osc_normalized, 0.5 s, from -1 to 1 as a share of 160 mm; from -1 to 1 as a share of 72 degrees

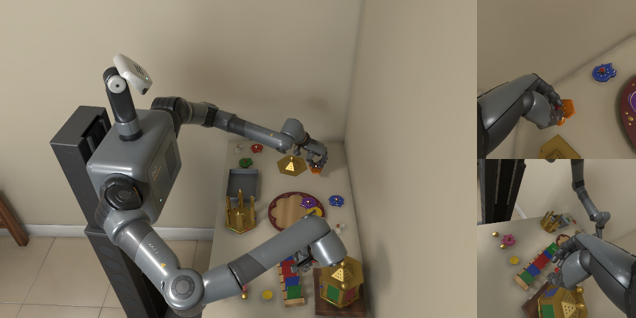R 562 -140 1006, 0 0 -100, -50 87 0, 21, tips 17 28 124, 25 66 125, 6 65 124, -13 40 66. L 569 436 859, -3 4 -100, -95 -31 1, 5, tips 17 -38 122, 25 -59 124, 6 -58 124, -14 -43 57. Base. Camera 591 -847 2050, -19 72 -67, 98 20 -6

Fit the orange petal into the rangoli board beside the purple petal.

[0.000, 0.000, 0.000, 0.000, 0.000, 0.000, 0.55, 0.000, 0.000, 0.000, 0.000, 0.000, 0.000, 0.000, 0.000, 0.000, 0.000, 0.000, 0.000, -0.351, -0.750, -0.039, 0.022, 0.019, 0.047, 1.00, 0.000, 0.000, 0.000, 0.000, 0.000, 0.000, 0.000, 0.000, 0.000, 0.000, 0.000, 0.000, 0.000, 0.000, 0.000]
